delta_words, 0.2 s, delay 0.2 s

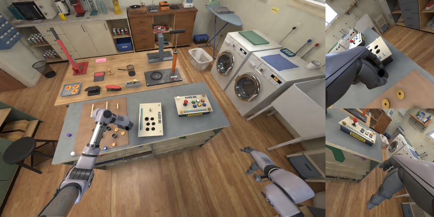R 459 661 81, 0 100 0, 20 0 98, 96, tips 15 -12 123, 26 105 124, 5 106 125, -16 106 122, -40 102 103. L -263 753 312, 0 100 0, -99 0 -10, 26, tips 15 -25 124, 22 -66 125, 5 -66 125, -12 -42 56, -28 -39 52. Base. Head 11 57. Camera 855, 0 84 54, 100 0 0

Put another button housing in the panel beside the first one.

R right 0 tipaway 0 L right 96 up 8 away 35 tipaway 0 close 15t502480494i499512497m500510497r500499500l500499499 B500500500 E499500
